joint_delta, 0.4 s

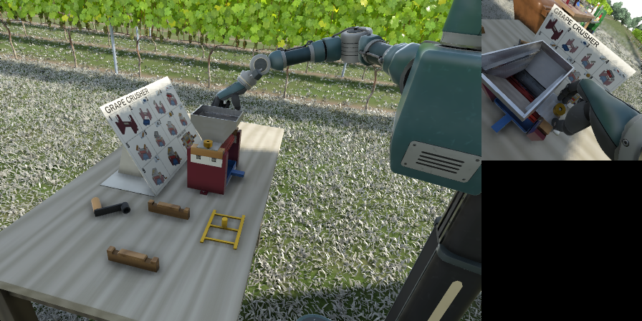R joints 97 54 -113 87 107 -36 -4, 618 -197 956, -7 14 -99, 86 51 1, 40, tips 15 20 125, 23 75 126, 6 75 125, -10 40 66, -21 39 60. Torso joints 717. Base. Camera 145 640 1325, 38 -79 -48, -88 -47 8

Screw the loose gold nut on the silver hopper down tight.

R460492553456577450350490t500508499i500494500m500495500r500500500l500500499 B500500500
